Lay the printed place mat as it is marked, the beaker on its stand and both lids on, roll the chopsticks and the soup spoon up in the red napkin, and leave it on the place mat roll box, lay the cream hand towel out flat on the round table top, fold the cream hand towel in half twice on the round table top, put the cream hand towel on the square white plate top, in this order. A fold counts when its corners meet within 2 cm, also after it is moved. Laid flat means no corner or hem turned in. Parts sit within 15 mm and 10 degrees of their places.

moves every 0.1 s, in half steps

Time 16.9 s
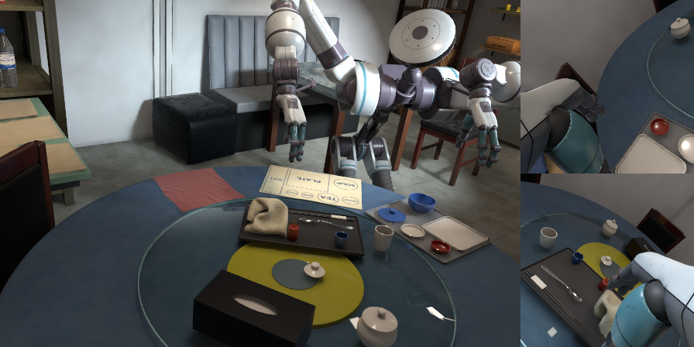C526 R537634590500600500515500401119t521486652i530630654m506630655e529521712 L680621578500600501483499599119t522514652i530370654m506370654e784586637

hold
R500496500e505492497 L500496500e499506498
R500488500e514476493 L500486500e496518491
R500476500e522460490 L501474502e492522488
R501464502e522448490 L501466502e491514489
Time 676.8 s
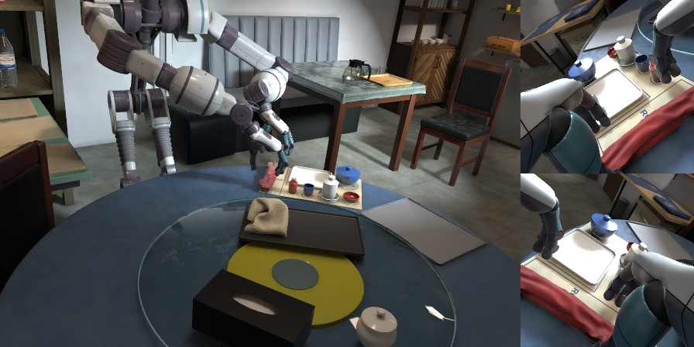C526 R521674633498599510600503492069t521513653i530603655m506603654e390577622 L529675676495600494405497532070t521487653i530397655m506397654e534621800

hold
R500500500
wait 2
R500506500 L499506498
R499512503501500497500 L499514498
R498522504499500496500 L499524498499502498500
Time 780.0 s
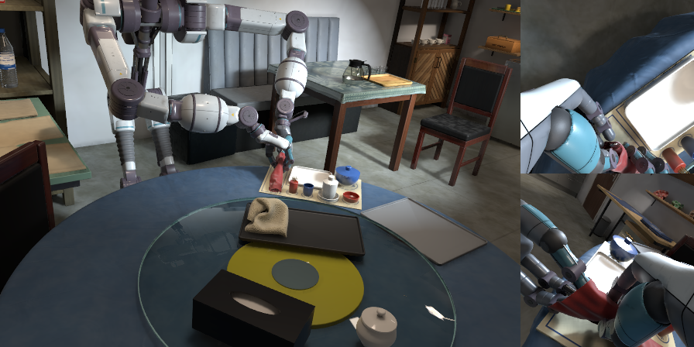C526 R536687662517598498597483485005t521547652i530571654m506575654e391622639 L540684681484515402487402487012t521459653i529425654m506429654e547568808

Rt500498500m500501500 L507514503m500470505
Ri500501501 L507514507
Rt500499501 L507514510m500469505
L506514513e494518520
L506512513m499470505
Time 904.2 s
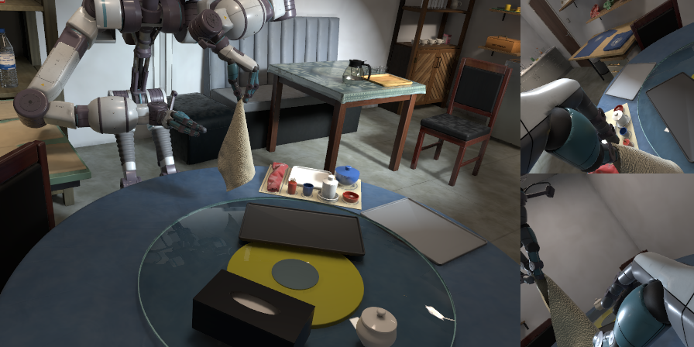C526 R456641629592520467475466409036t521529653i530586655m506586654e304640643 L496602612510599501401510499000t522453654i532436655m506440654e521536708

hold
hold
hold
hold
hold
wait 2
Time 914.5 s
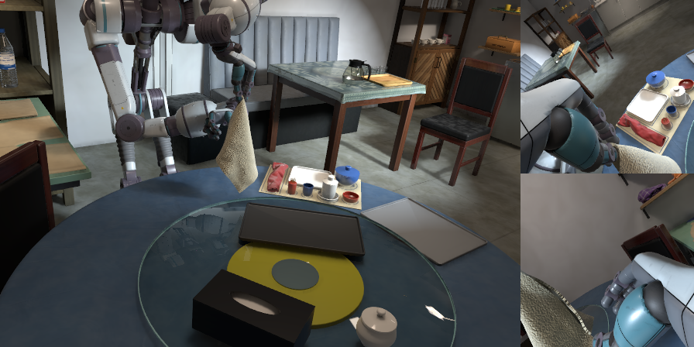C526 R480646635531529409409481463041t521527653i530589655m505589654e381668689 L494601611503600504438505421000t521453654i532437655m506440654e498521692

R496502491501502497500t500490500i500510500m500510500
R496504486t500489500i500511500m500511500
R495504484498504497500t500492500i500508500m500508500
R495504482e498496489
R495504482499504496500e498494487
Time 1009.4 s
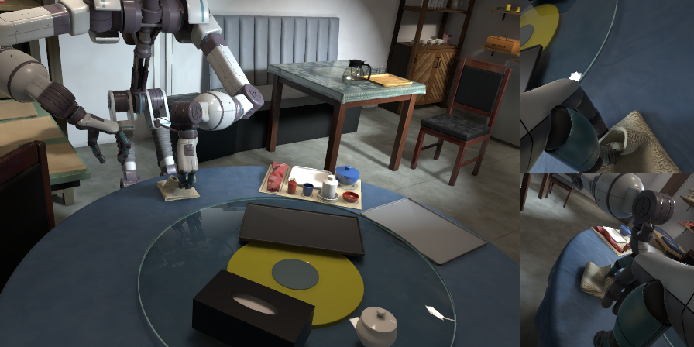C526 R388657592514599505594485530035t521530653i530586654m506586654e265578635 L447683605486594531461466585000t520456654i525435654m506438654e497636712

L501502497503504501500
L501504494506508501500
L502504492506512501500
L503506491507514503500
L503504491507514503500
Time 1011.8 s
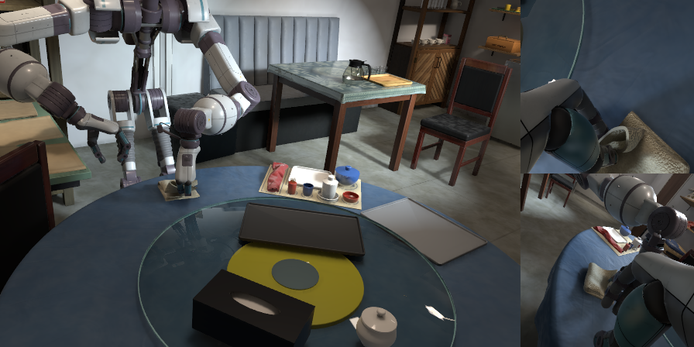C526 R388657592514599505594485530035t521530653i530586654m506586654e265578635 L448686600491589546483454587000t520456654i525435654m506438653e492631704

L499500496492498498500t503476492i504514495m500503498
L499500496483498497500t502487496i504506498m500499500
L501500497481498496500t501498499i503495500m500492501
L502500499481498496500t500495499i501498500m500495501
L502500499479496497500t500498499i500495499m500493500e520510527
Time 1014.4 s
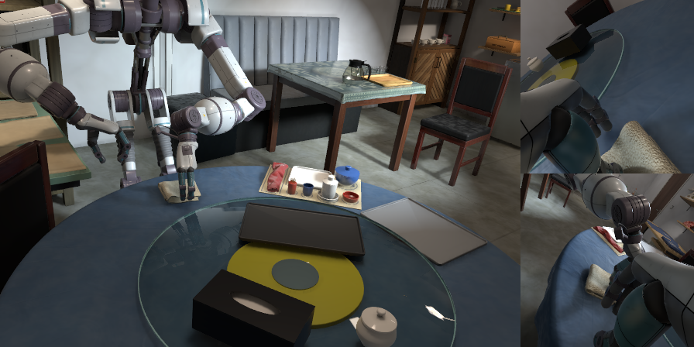C526 R388657592514599505594485530035t521530653i530586654m506586654e265578635 L450685594502600495471505596052t521478653i530406654m506406655e499641721

hold
L500494500
L500486500
L500480500e507488493
L500480500
L500482500
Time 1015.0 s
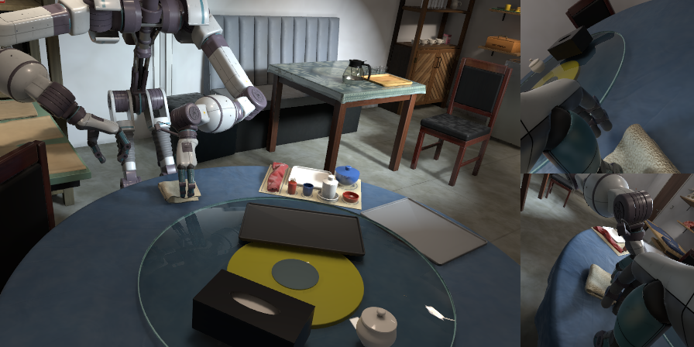C526 R388657592514599505594485530035t521530653i530586654m506586654e265578635 L450682594502600495471505596052t521478653i530406654m506406655e500640721

L500482500
L499482503
L497482507500498500500
L495486515500496500500
L493486522499494498500
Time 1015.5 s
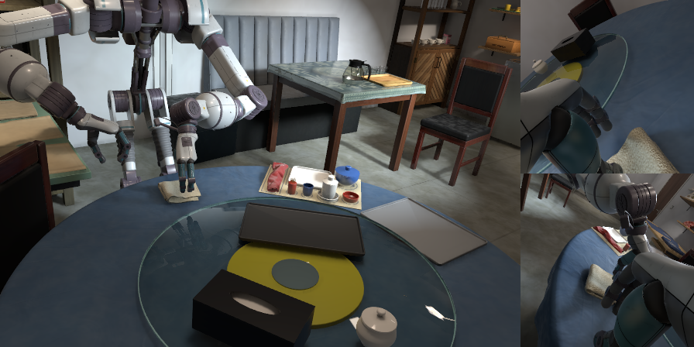C526 R388657592514599505594485530035t521530653i530586654m506586654e265578635 L450678595502600495470505595052t521478653i530406654m506406655e501639721

L490490528499494498500
L488490529498494501500
L488492529498494501500
L488490529499494498500e505504511
L486490530499494498500e505502508
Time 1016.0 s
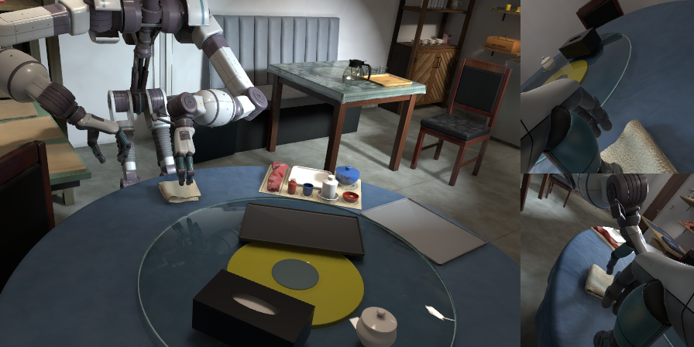C526 R388657592514599505594485530035t521530653i530586654m506586654e265578635 L447675603503600493465507593052t521478653i530406654m506406655e502642724

L488490529499494498500
L489492531500494500500
L488490529500494500500
L489490531500494500500
L486492530499494498500
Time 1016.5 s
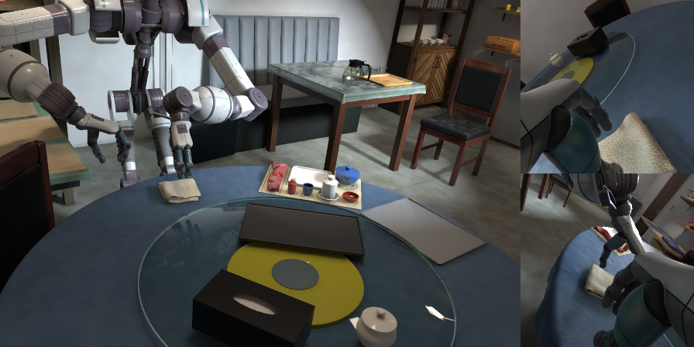C526 R388657592514599505594485530035t521530653i530586654m506586654e265578635 L444673610503600492460508591052t521478653i530406654m506406655e502643727

L489492531499494498500
L488492529499494498500
L490490528500494500500
L490492525500494500500e502502506
L491494520
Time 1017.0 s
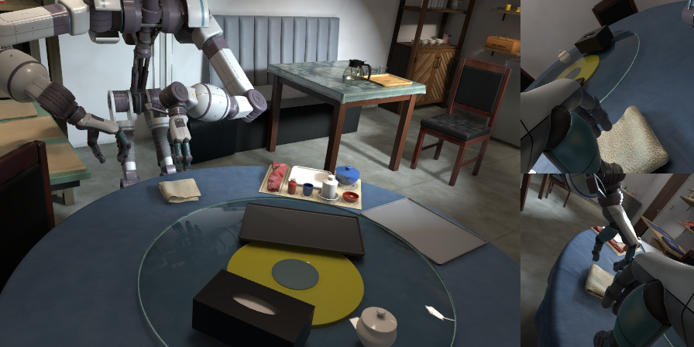C526 R388657592514599505594485530035t521530653i530586654m506586654e265578635 L441670618504600491455510589052t521478653i530406654m506406655e501646730

L494496513
hold
hold
hold
L501502494503500501500
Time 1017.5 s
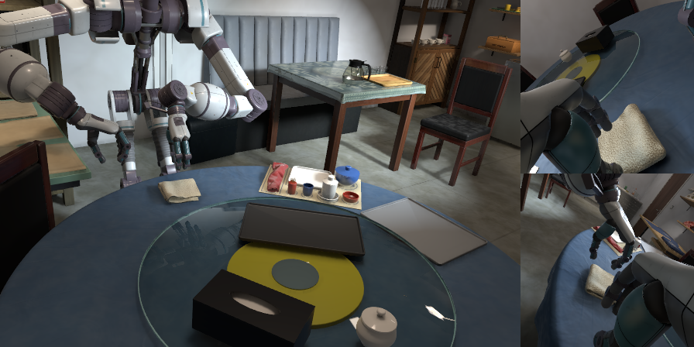C526 R388657592514599505594485530035t521530653i530586654m506586654e265578635 L441670619505600492455510589052t521478653i530406654m506406655e502646730

L502502489507500503500
L506502480512500507500
L510504472517500508500
L513506468520502509500
L514504467518502510500
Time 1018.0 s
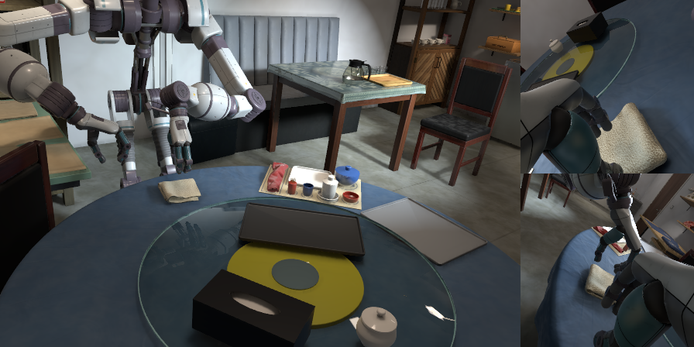C526 R388657592514599505594485530035t521530653i530586654m506586654e265578635 L442671615500600501454499589052t521478653i530406654m506406655e500644725

L513504468518502510500
L513506468518502510500
L510506467518502510500e489478462
L511506466520500509500
L513504468520500509500
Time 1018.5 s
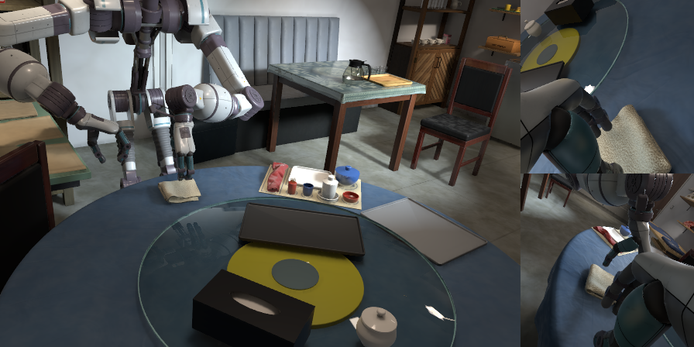C526 R388657592514599505594485530035t521530653i530586654m506586654e265578635 L445672608492598518457480588052t521478653i530406654m506406655e497639715

L513506468518502510500
L513508468518502510500
L511506466518502510500
L511508469517502508500
L509510473513502506500
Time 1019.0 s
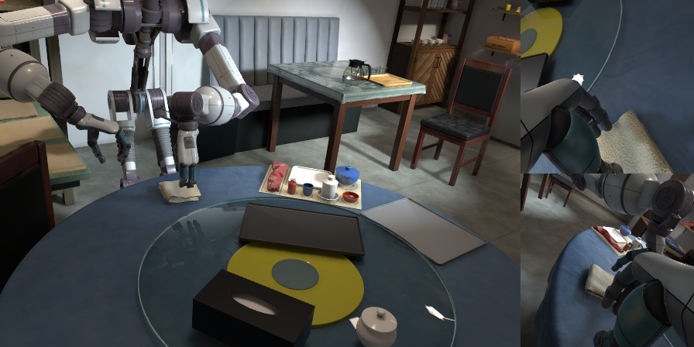C526 R388657592514599505594485530035t521530653i530586654m506586654e265578635 L447673600484592535461462584052t521478653i530406654m506406655e491634705

L509514477508500505500
L508518483
L507520486
L505518485499500498500
L505520485
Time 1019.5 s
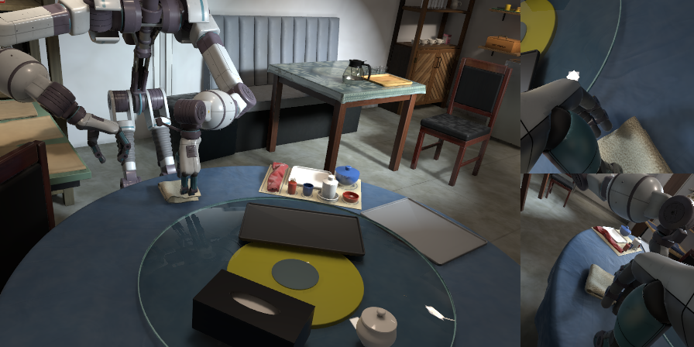C526 R388657592514599505594485530035t521530653i530586654m506586654e265578635 L449678595482590540462456581052t521478653i530406654m506406655e488633702

L504520488
L503520493
L501518497
L500518500
L501520502
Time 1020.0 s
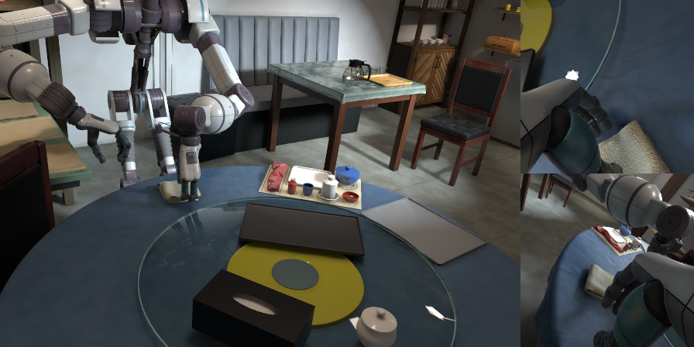C526 R388657592514599505594485530035t521530653i530586654m506586654e265578635 L450683593482590540462456581052t521478653i530406654m506406655e486633701

L501520502
L499518503
L498512504
L497508507
L497502507
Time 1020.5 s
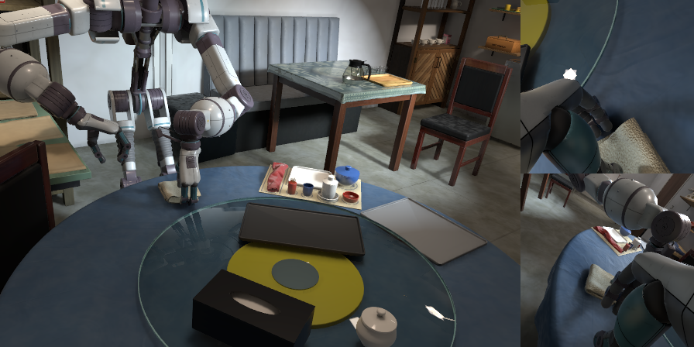C526 R388657592514599505594485530035t521530653i530586654m506586654e265578635 L450686594482590540462456581052t521478653i530406654m506406655e486635703

L498500508
L498500508
L498500508
L497500509
L497500509e508498505
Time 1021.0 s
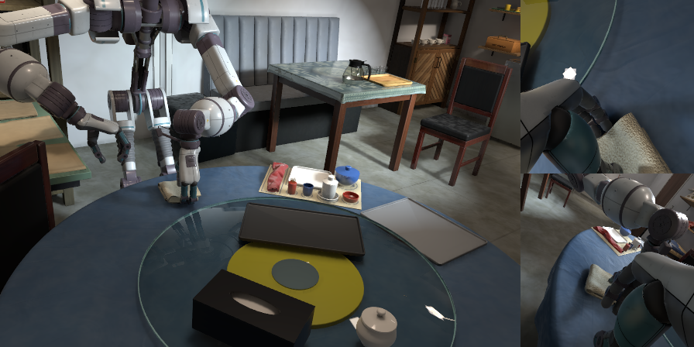C526 R388657592514599505594485530035t521530653i530586654m506586654e265578635 L449686596482590539462457582052t521478653i530406654m506406655e487636704

L497500509
L497498507
L497500509
L497500509
L497500509
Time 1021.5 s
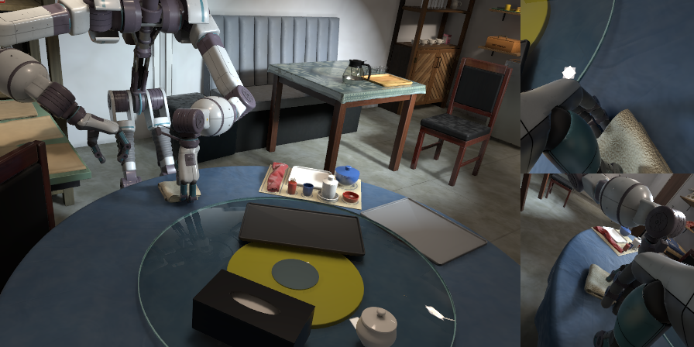C526 R388657592514599505594485530035t521530653i530586654m506586654e265578635 L448686598482590539462457582052t521478653i530406654m506406655e488637706

L498500508
L499502506
L499500506
hold
hold
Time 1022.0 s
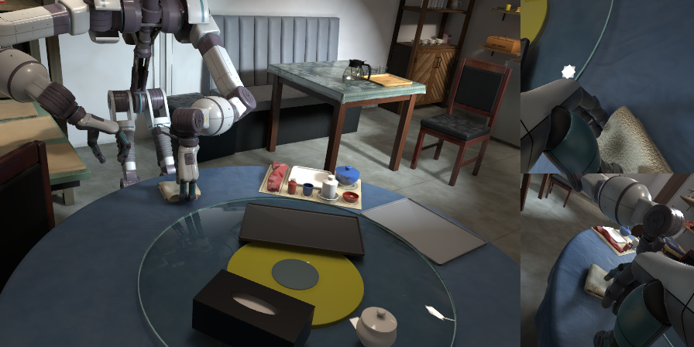C526 R388657592514599505594485530035t521530653i530586654m506586654e265578635 L448686600482590540462457582052t521478653i530406654m506406655e489637707

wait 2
L503500501
L504500502
L505502504
L506502506
L508500505
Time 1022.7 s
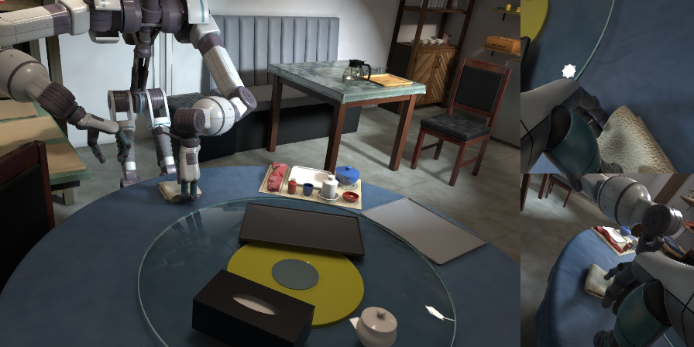C526 R388657592514599505594485530035t521530653i530586654m506586654e265578635 L449687601482590540462457582052t521478653i530406654m506406655e489637708

L508498505
L508500505
L507502507
L506500506
L505500504
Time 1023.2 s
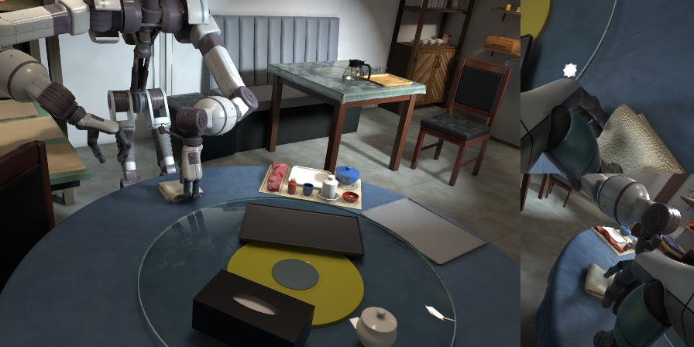C526 R388657592514599505594485530035t521530653i530586654m506586654e265578635 L450686602482590539462457582052t521478653i530406654m506406655e491638709

hold
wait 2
L502500499
L504500495
L506498491
L507498488
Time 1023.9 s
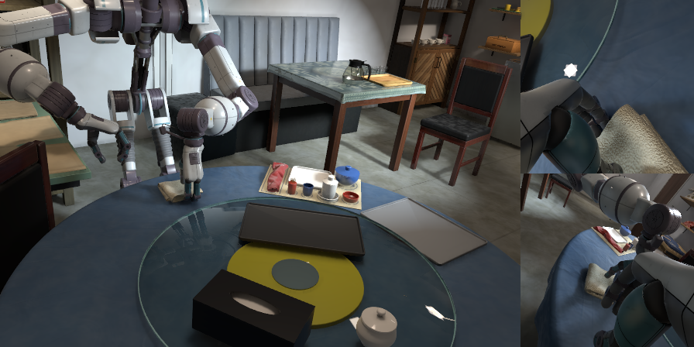C526 R388657592514599505594485530035t521530653i530586654m506586654e265578635 L451686601482590540462456581052t521478653i530406654m506406655e491637709

L507496488
L505496490
L503490491
L501486494
L502480496
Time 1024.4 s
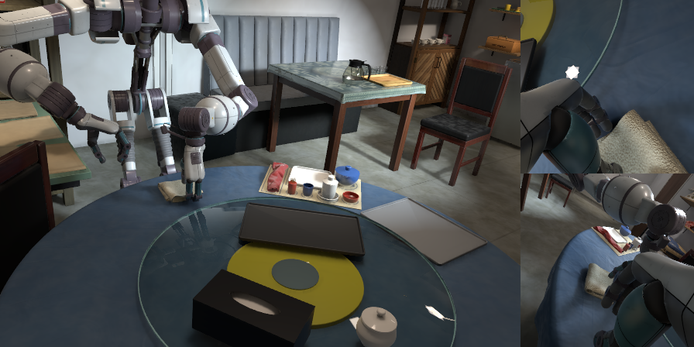C526 R388657592514599505594485530035t521530653i530586654m506586654e265578635 L453684599482590540462456581052t521478653i530406654m506406655e490636707

L502476499
L503476501
L501478504497500499500
L499484513496500498500
L497490521493500497500
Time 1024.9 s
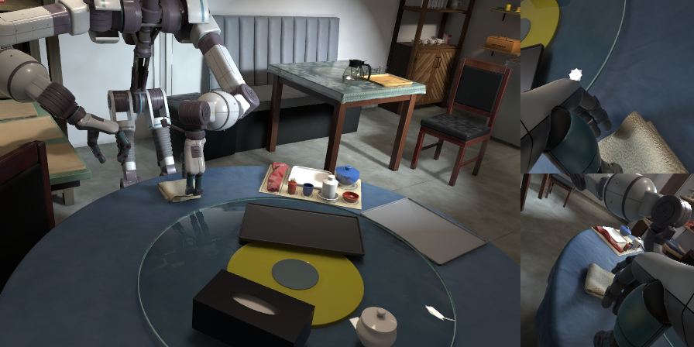C526 R388657592514599505594485530035t521530653i530586654m506586654e265578635 L453679600483591538461458582052t521478653i530406654m506406655e492635707

L494498528491500497500
L495500532490500495500e523514535
L491500534490500495500e523514535
L493498533490500495500
L490502533490500495500
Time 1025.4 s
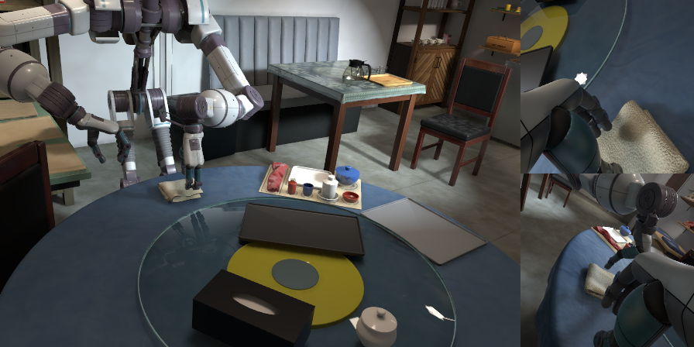C526 R388657592514599505594485530035t521530653i530586654m506586654e265578635 L451679607487595529460468586052t521478653i530406654m506406655e497639716

L493502533490500495500
L495500532491500497500
L496502531491500497500
L494502523493500497500
L497502517495500496500
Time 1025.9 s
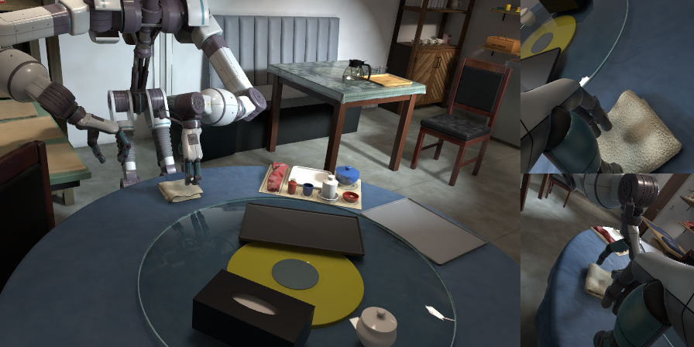C526 R388657592514599505594485530035t521530653i530586654m506586654e265578635 L450679615490597521459477588052t521478653i530406654m506406655e501643725

hold
hold
hold
L498500501
hold
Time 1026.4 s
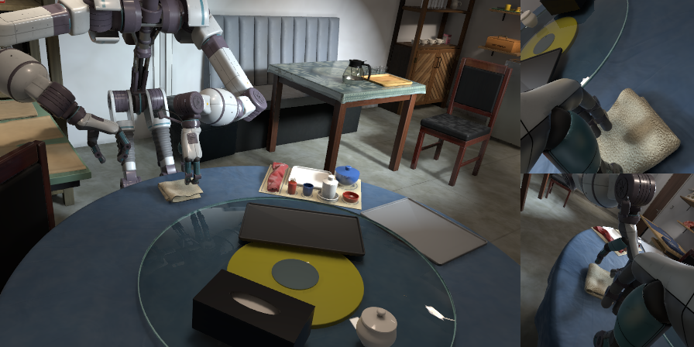C526 R388657592514599505594485530035t521530653i530586654m506586654e265578635 L450679615491598520458478588052t521478653i530406654m506406655e501643725

L500502500
L502504499
L502510499
L502514499
L504516499
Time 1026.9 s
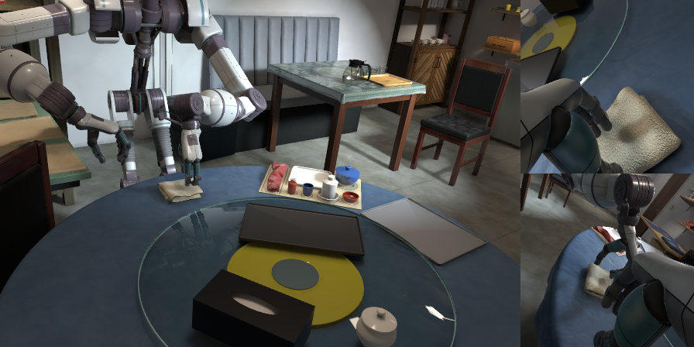C526 R388657592514599505594485530035t521530653i530586654m506586654e265578635 L450681615491598520459478588052t521478653i530406654m506406655e501644726

L504514499
L504514499
L503516498
L503514498
L502512499
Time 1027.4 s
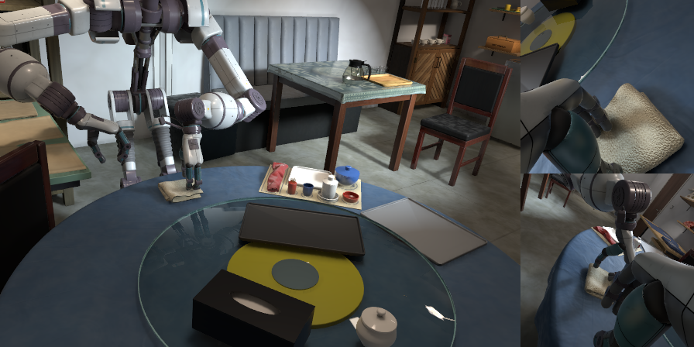C526 R388657592514599505594485530035t521530653i530586654m506586654e265578635 L451685615491598520458478588052t521478653i530406654m506406655e500645727

hold
L500504500i500499500
L499502498
L497502495
L494502494i500499501
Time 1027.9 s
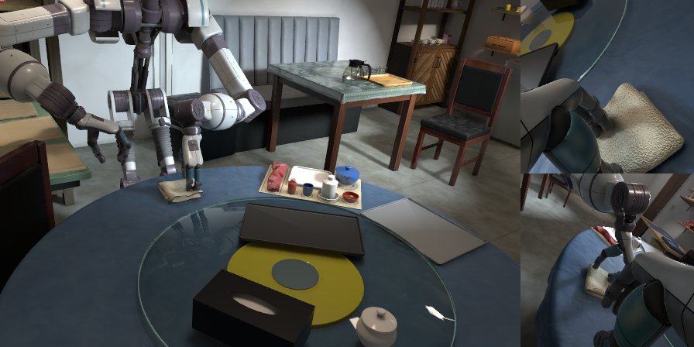C526 R388657592514599505594485530035t521530653i530586654m506586654e265578635 L451686615491598520458478588052t521478653i530407654m506406654e500645727

L494502494
L495502496
L495500496i500499500e501496494
L495500496e502494496
L497500495i500498500m501499500
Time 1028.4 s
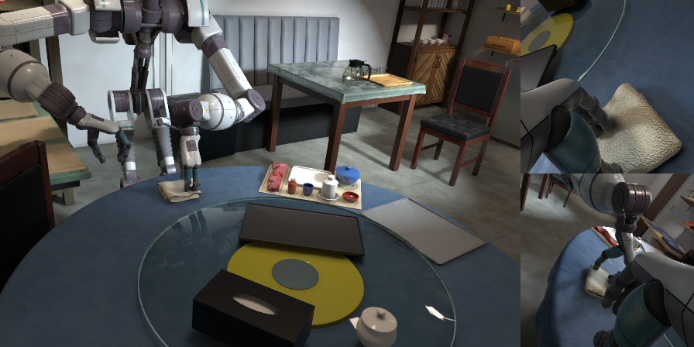C526 R388657592514599505594485530035t521530653i530586654m506586654e265578635 L449686614492598520458478588052t521478653i530406655m506406654e499644725

hold
L499502498
Lm500499500
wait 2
R499500496 L499498498
R499502491 L499494498
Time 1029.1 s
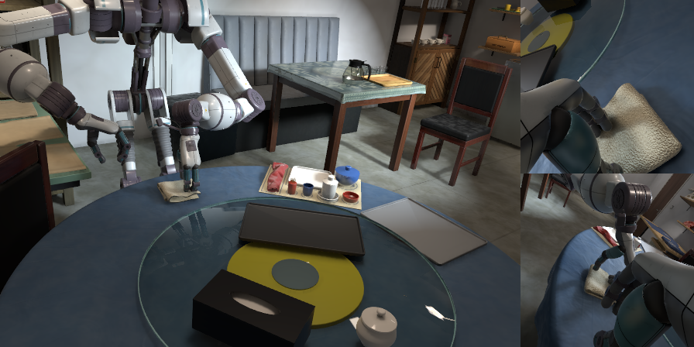C526 R388657592514599505594485530035t521530653i530586654m506586654e265578635 L449685613491598520458478588052t521478653i530406655m506405654e499644725

R497502485 L501488497i500499500m499500500
R494502480 L502484496
R494502476 L501480494
R495504474 L499480496
R497504473 L498480494i500501500
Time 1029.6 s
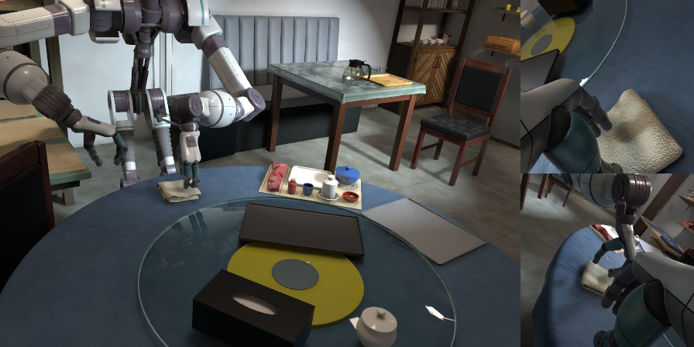C526 R387658586514599505594485530035t521530653i530586654m506586654e267579633 L449681612491598520458478588053t521478653i530405655m505405654e499643723

R494502473 L500482493501500502500
R492502474 L496486486504500502500
R494504473 L493492478507500503500
R497504473 L490496471507498503500
R499504472 L491498468508498505500
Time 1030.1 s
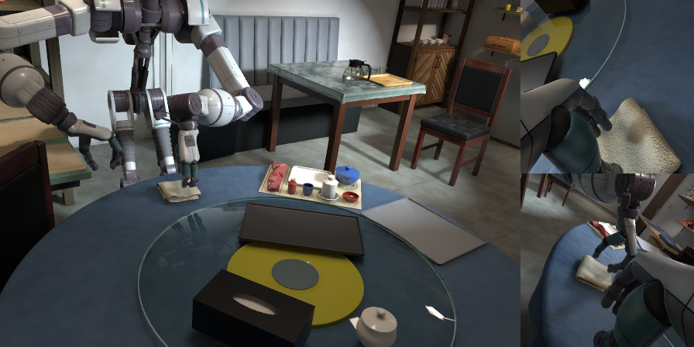C526 R386659580514599505594485530035t521530653i530586654m506586654e270580632 L448678607489596524458474587052t521478653i530406655m505405654e497641718

R502502475e516496487 L489500469508498505500
R507502474 L491498468509498503500
R510500475 L491498468509498503500
R512502475 L490498466508498505500
R512504475 L488500467508498505500
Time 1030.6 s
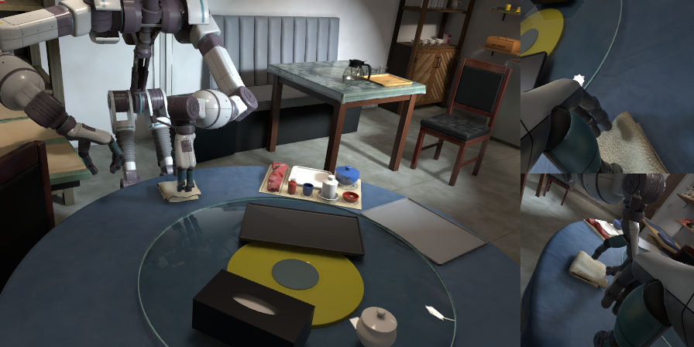C526 R388659573514599505594485530035t521530653i530586654m506586654e274581629 L445678599484594532458465584052t521478653i530406655m505405654e490638708

R511504476 L491500468508498505500
R511502476 L489498469508500505500e479476464
R512502475 L490500471508500505500
R511500473 L491500472507498503500
R511502476 L493510478507498503500
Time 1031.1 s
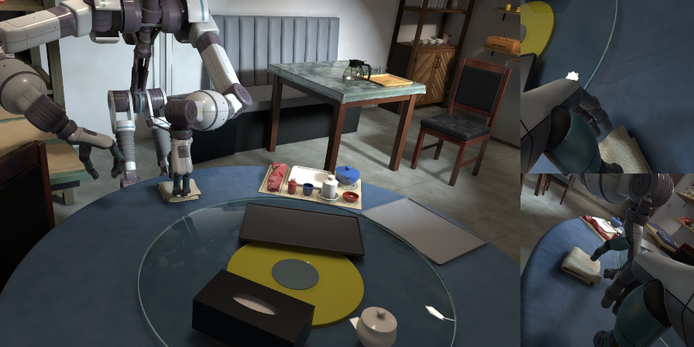C526 R391660567514599505594485530035t521530653i530586654m506586654e280582626 L442678592480590538459457580052t521478653i530406655m505405654e484633699

R511502476 L495514484
R509502477 L499516491
R509502485 L498518497
R505500490 L499520496
L498520494
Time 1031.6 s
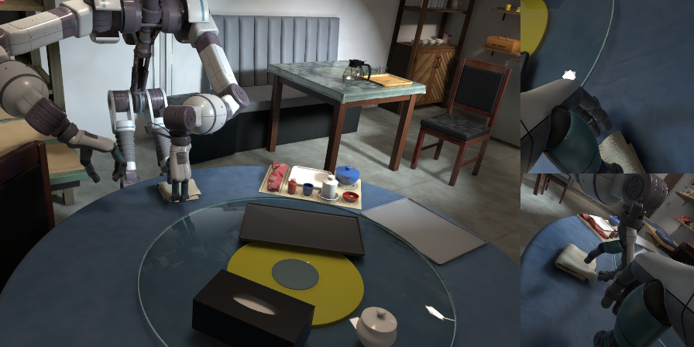C526 R393660563514599505594485530035t521530653i530586654m506586654e284584623 L442682590480590539459456580052t521478653i530406655m505405654e481633698

L499520496
R500500500 L498514497
L499510498
hold
hold
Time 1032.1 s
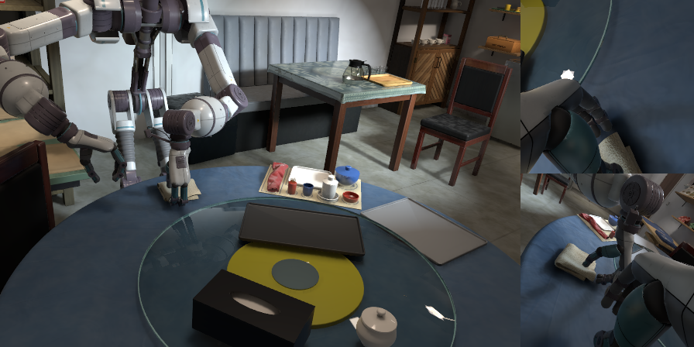C526 R393660562514599505594485530035t521530653i530586654m506586654e284584623 L442685589480590539459456580052t521478653i530406655m505405654e480634697

hold
hold
L498500504
L497500507
L494500509
L494500509
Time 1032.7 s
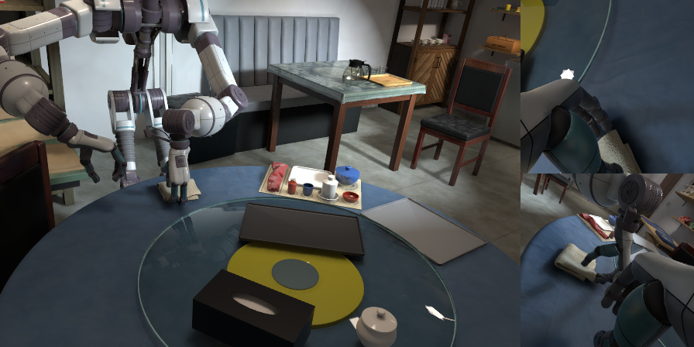C526 R393660562514599505594485530035t521530653i530586654m506586654e284584623 L441685591480590539459457580052t521478653i530406655m505405654e480634698

L494500509
L494498509
L494498509
L495496508
L497494507
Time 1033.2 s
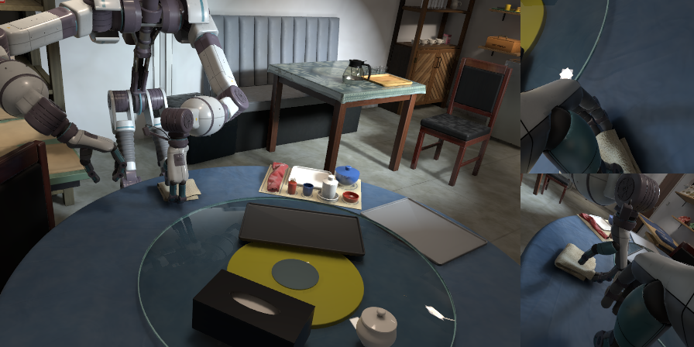C526 R393660562514599505594485530035t521530653i530586654m506586654e284584623 L440685593480590539459457580052t521478653i530406655m505405654e481635700

L496490505
L496492505
L496492505
L497492507
L497492507
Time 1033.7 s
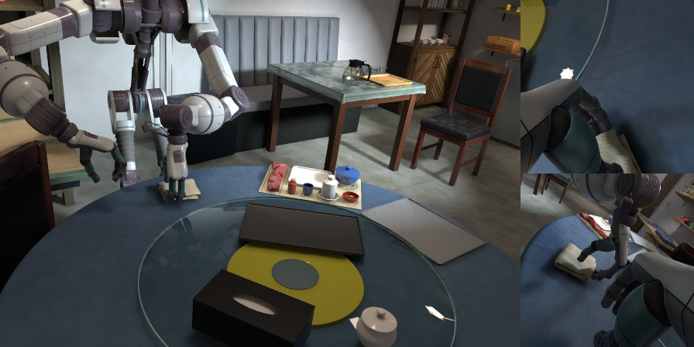C526 R393660562514599505594485530035t521530653i530586654m506586654e284584623 L439682594480590539459457580052t521478653i530406655m505405654e482636700

L495494508
L495494508
L495494508
L497494507
L495496508
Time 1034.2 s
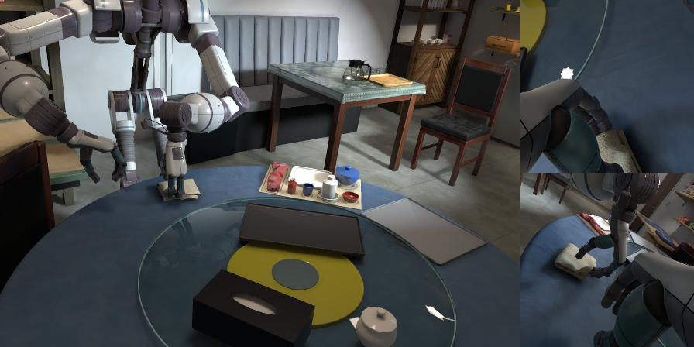C526 R393660562514599505594485530035t521530653i530586654m506586654e284584623 L438681596480590539459457580052t521478653i530406655m505405654e482636701

L497496509
L497496509
L499496506
L498498504
hold
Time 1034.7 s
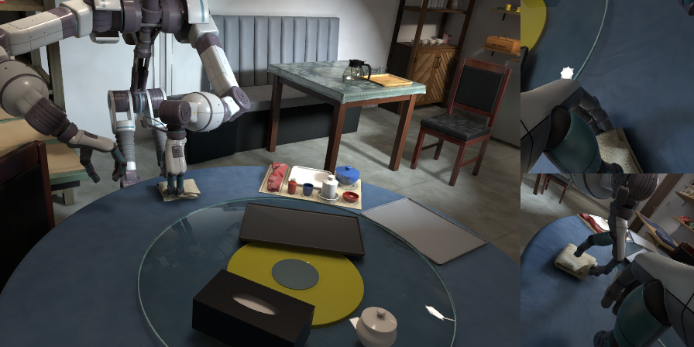C526 R393660562514599505594485530035t521530653i530586654m506586654e284584623 L437680598480590539459457580052t521478653i530406655m505405654e483637702

hold
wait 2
L501500497
L502500496
L505502492
L505504490
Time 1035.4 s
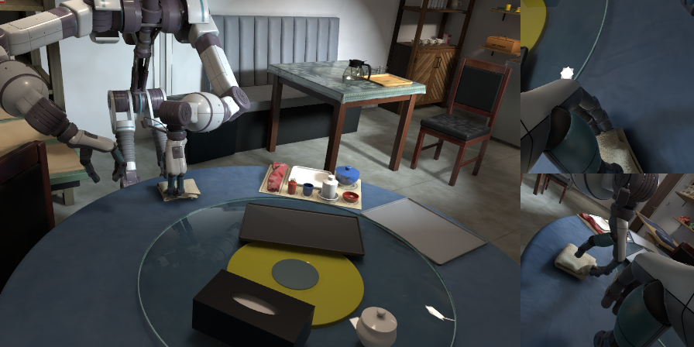C526 R393660562514599505594485530035t521530653i530586654m506586654e284584623 L437680597480590539459456580052t521478653i530406655m505405654e482636701

L507506488
L507506488
L507506488
L506504487
L508504487
